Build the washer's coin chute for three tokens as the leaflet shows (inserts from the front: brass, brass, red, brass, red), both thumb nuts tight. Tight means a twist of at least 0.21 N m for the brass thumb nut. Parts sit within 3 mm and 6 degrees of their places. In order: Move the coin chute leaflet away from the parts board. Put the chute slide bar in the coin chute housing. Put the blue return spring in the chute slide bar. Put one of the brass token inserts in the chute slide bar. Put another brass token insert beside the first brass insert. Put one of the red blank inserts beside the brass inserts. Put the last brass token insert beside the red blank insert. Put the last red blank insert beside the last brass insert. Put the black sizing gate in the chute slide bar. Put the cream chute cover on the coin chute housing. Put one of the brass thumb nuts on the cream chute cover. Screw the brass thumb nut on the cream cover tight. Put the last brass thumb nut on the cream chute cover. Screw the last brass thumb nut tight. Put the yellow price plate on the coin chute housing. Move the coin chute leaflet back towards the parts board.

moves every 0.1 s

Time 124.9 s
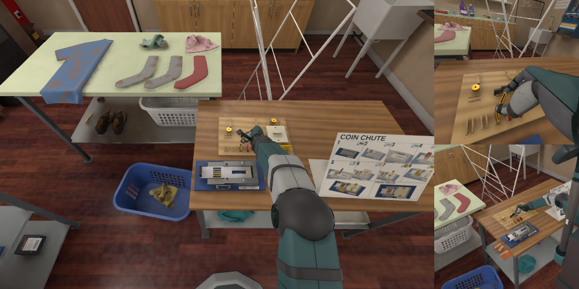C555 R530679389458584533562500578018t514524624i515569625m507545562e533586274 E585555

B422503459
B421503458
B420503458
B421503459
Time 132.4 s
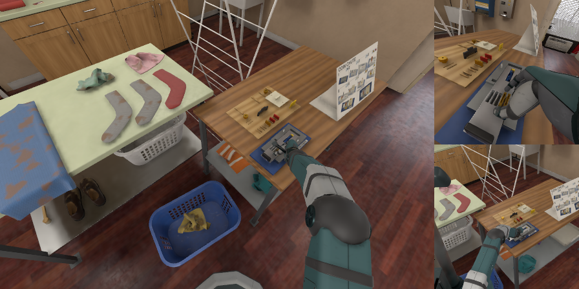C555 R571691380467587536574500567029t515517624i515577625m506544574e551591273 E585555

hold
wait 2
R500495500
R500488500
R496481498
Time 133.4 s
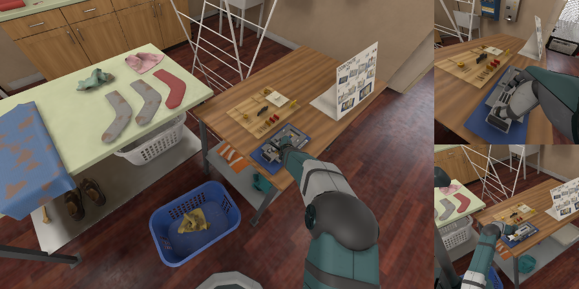C555 R558682377465587535570500571029t515517624i515577625m507544574e546581271 E585555

R446500490500492500500
R446500490500492501500t500499500i500501500
R445500489500492501500
R444499490500492501500
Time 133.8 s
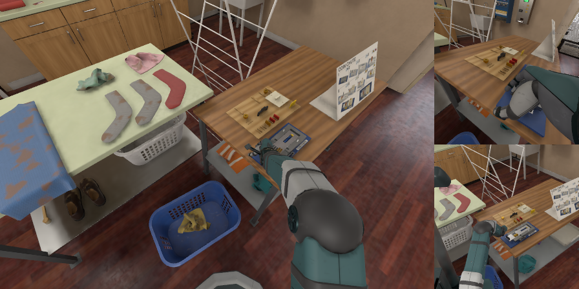C555 R536682373461587531562500579030t515516624i515577625m507544574e537576270 E585555

R444500490500492500500
R445500490500491500500
R445500489500491500500
R445500489500492501500
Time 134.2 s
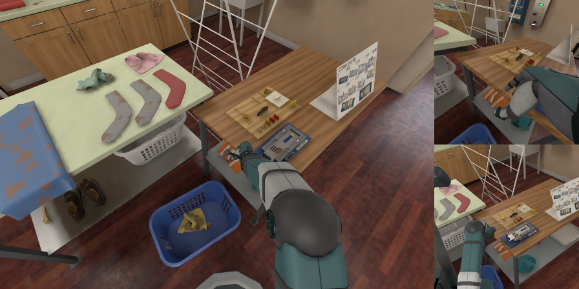C555 R514682368457587526552500586030t515516624i515577625m507544574e528574269 E585555

R445500490500492501500
R450499491500492501500i500501500
R460499492500494500500
R474500494500496500500
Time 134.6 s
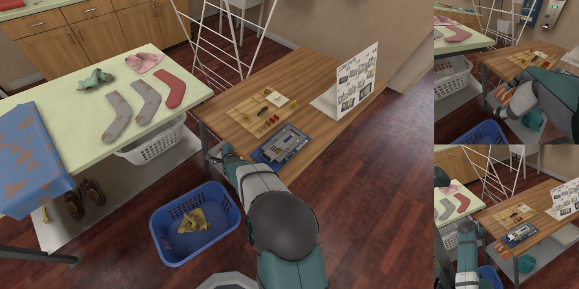C555 R496682365454586522543500590030t515516624i515578625m507544574e519573268 E585555

R488500497
hold
hold
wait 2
B503500502
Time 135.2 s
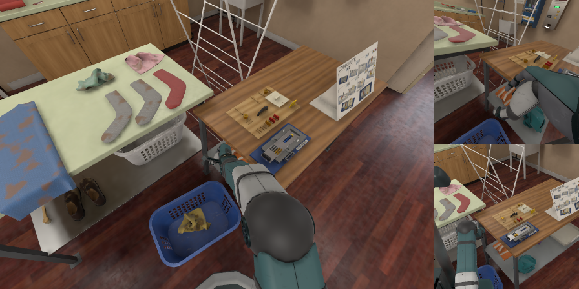C555 R494682364454586521542500591030t515516624i515578625m507544574e518573268 E585555

B508500504
B513500507
B516500509
R500500500 B520500511
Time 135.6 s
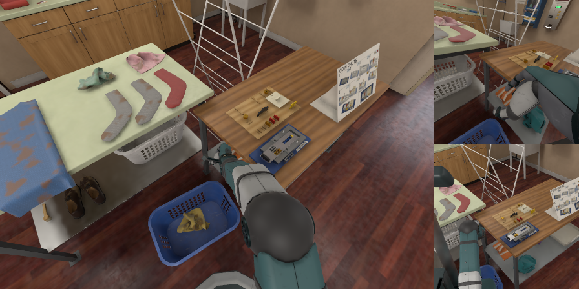C555 R494682364454586521542500591030t515516624i515578625m507544574e518573268 E585555

R499500500500500500500 B524500513
B528500515
B532500517
B536501519
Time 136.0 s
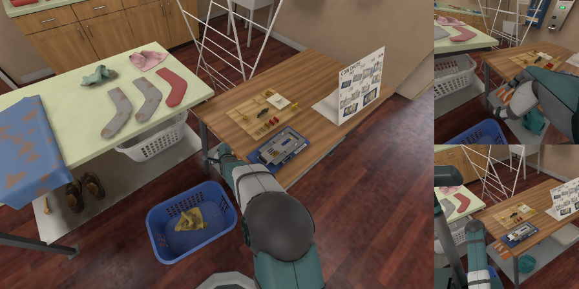C555 R494682364454586521542500591030t515516624i515578625m507544574e518573268 E585555

B540501522
B543501522
B547501524
B550501526
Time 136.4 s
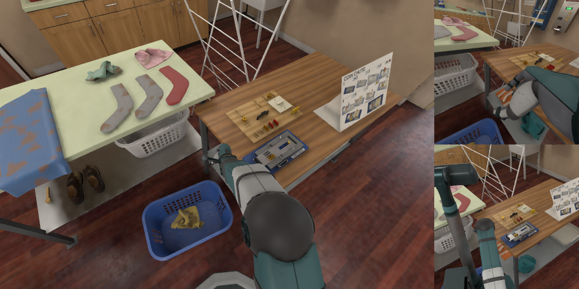C555 R494682364454586521542500591030t515516624i515578625m507544574e518573268 E585555

B553501529
R500500500 B556502530
B559502532
R499500500 B562502532
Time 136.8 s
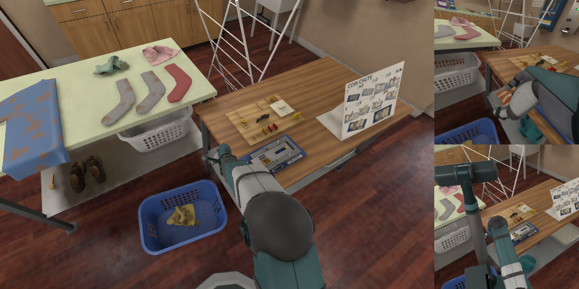C555 R494682365454586521542500591030t515516624i515578625m507544574e518573268 E585555

B564502533
B567502536
B569502537
B571503538
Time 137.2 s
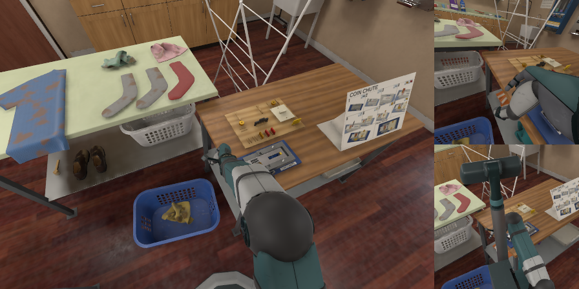C555 R494682365454586521542500591030t515516624i515578625m507544574e518573268 E585555

B573503539
B575503539
B576503539
B577503541
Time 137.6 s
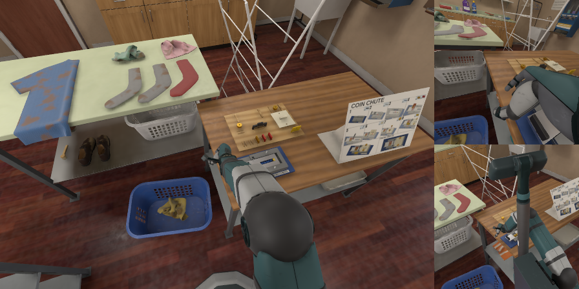C555 R494682365454586521542500591030t515516624i515578625m507544574e521573268 E585555

B578503541
B578503541
B579503542
B579503542
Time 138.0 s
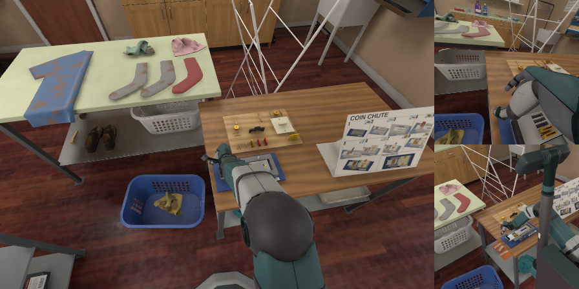C555 R494682365454586521542500591030t515516624i515578625m507544574e518573268 E585555

B580503542
B579503542
B579503542
B578503542
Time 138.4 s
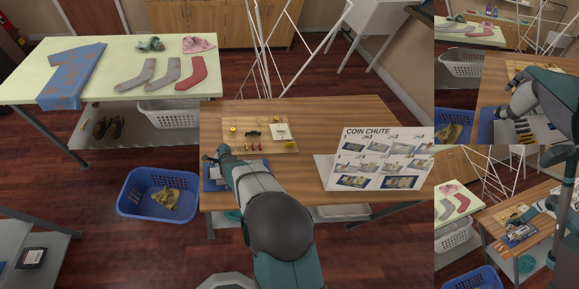C555 R494682365454586521542500591030t515516624i515578625m507544574e518573268 E585555

B577503541
B577503541
B576503540
B574503539
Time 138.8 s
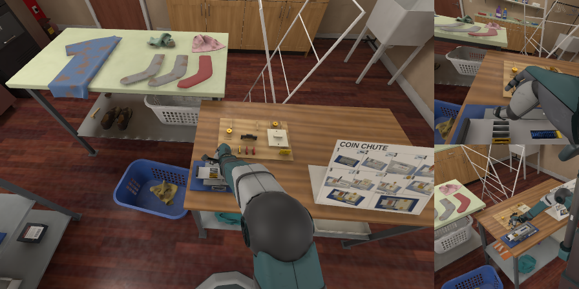C555 R494682365454586521542500591030t515516624i515578625m507544574e518573268 E585555

B572503538
B570503537
B568503535
B566503534
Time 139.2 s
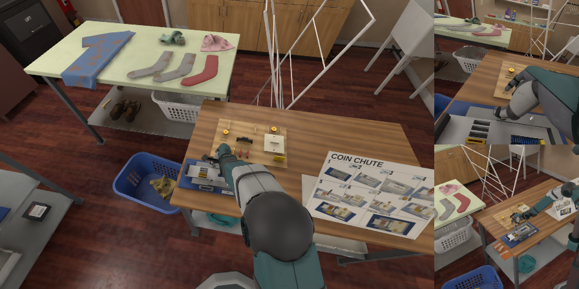C555 R494682365454586521542500591030t515516624i515578625m507544574e518573268 E585555

B563503532
B561502531
B558502529
B555502528
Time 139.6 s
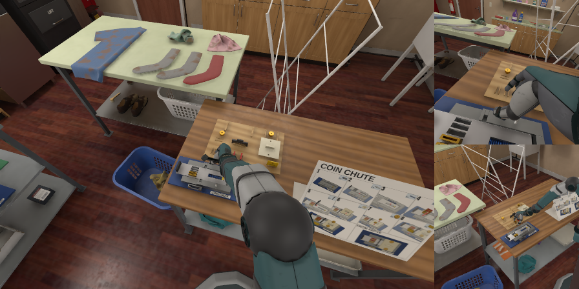C555 R494682365454586521542500591030t515516624i515578625m507544574e517573268 E585555

B552502527
B549502524
B545501522
B542501519
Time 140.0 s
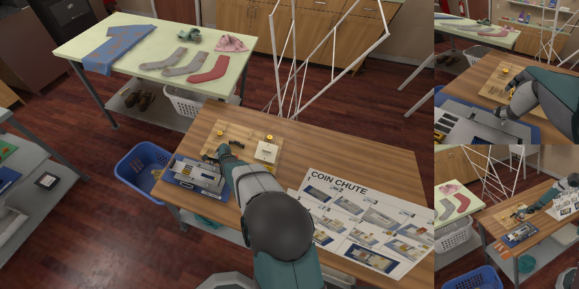C555 R494682364454586521542500591030t515516624i515578625m507544574e518573268 E585555

B538501517
R500499500 B534501516
B530501514
R500500499 B527501512
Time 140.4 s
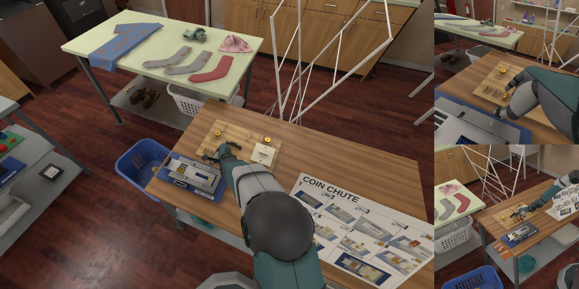C555 R494682365454586521542500591030t515516624i515578625m507544574e518573268 E585555

B523500509
B518500506
B514500506
B510500506
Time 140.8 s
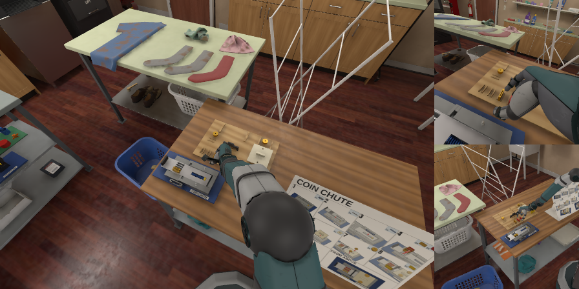C555 R494682364454586521542500591030t515516624i515578625m507544574e518573268 E585555

B506500504
hold
hold
R507500508500501499500 B500500500
